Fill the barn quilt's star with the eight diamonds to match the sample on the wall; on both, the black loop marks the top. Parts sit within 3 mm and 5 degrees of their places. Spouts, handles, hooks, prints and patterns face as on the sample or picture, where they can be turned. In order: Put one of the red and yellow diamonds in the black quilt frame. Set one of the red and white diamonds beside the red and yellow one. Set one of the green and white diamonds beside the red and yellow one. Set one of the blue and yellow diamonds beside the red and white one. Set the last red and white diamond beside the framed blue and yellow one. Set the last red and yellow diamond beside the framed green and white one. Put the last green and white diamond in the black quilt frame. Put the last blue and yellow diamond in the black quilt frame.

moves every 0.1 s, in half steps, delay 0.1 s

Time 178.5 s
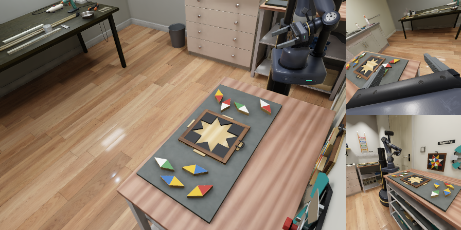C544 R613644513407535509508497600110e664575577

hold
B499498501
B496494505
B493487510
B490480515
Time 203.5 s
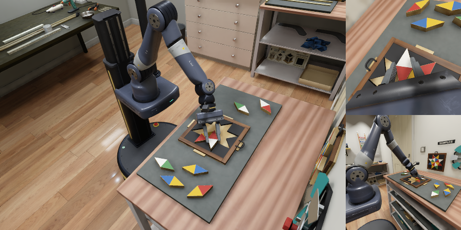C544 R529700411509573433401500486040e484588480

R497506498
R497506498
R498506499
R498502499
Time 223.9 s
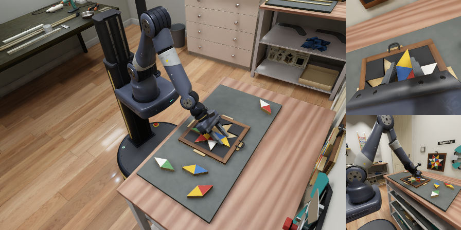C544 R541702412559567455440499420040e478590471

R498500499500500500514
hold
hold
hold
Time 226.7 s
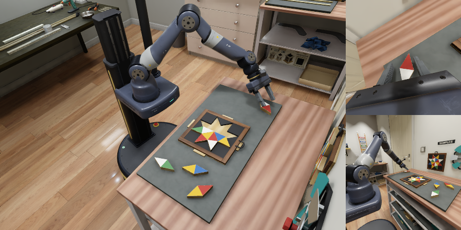C544 R601696461541570442418500442057e511602503

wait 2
R496504502
R494512501
R494520501500498500500
R494522501
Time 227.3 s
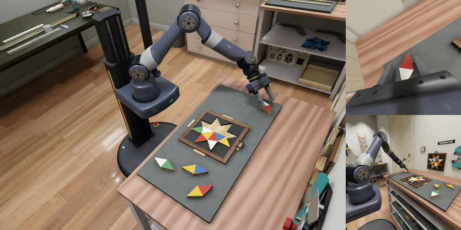C544 R601697461541570442418500442057e511603503

R496522502
R499518502
R500512500
R498506499500500500475
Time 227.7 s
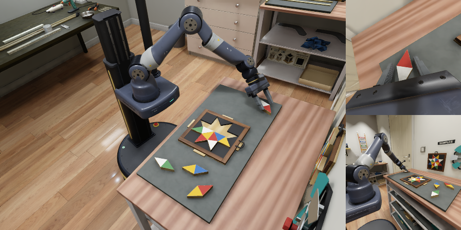C544 R600702462541571442419500442057e513605502

hold
hold
hold
hold
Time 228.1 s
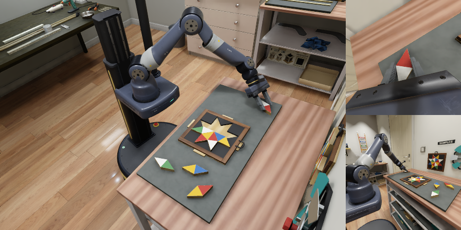C544 R600704461541571442419500442041e514605502

hold
hold
R497498500500500500490
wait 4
R500490500498500499500
R500480500498500496500
R498466499498500493500
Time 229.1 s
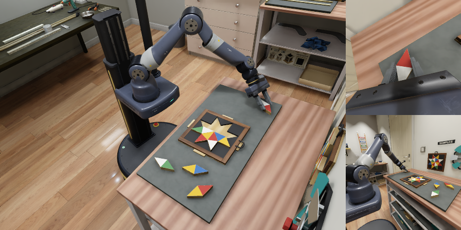C544 R601703461542570442419500442040e514605502

R494456498498498493500
R484452491498490496500
R470454480497480498500
R449462462494466501500
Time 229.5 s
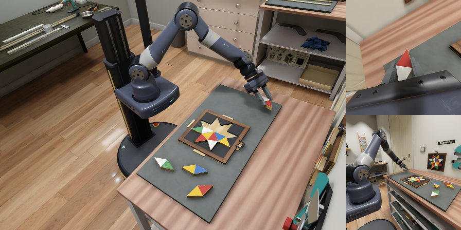C544 R599694460547567443422502437040e509600502

R430472450495454504500
R419486441496450505500
R413496439496448505500
R411500438498450506500
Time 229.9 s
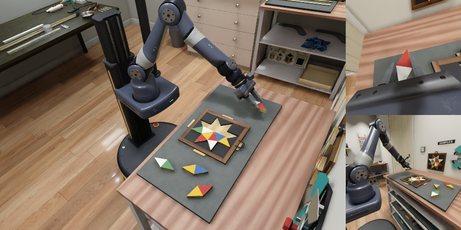C544 R584689449562567459447497415040e494590494

R409500439500452503500
R409504439502452501500
R415508441503452502500
R419514441503454502500
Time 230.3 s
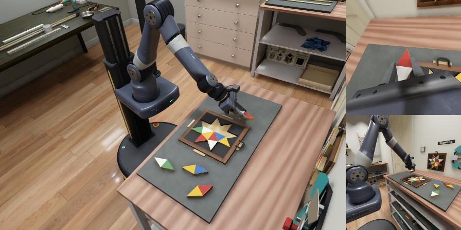C544 R567689437570568480477496403040e481586482

R424516448503458502500
R440518460504466501500
R459518474504476501500
R480514487503488502500
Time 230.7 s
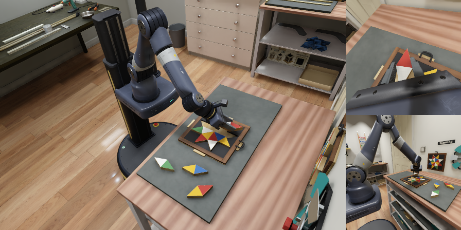C544 R550694425571570506510498400040e475590469

R495510496
hold
R500500500500500500500
hold
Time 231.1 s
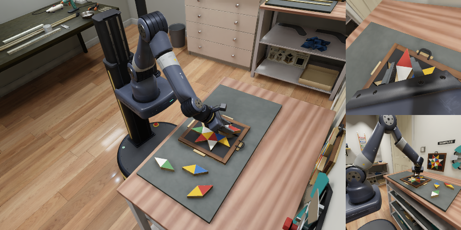C544 R549696423570571509513500401040e475592465

hold
R499498502
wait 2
R499502502
R497506500
R497510500
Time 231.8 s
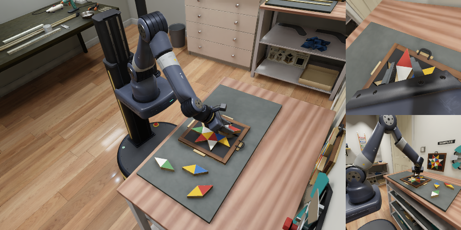C544 R549696423570571509513500401040e475592465

R497510500
R497510500
R494508501
R492506501
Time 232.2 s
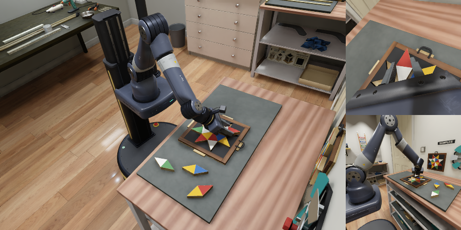C544 R549698423570571509513500401040e476593464

R490506500
R493508500
R494508501
R497508500
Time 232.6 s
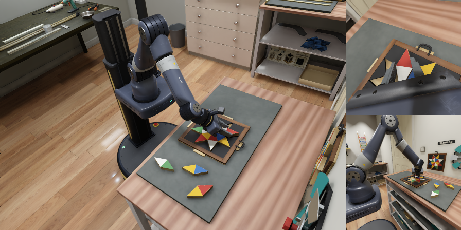C544 R547700423570571509513500401040e476594463

R502506501
R503506500
R503506500
R500504500
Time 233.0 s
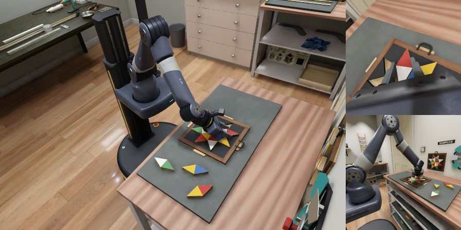C544 R547702423570571509513500401040e477595462

hold
hold
R499500502500500500514
hold
hold
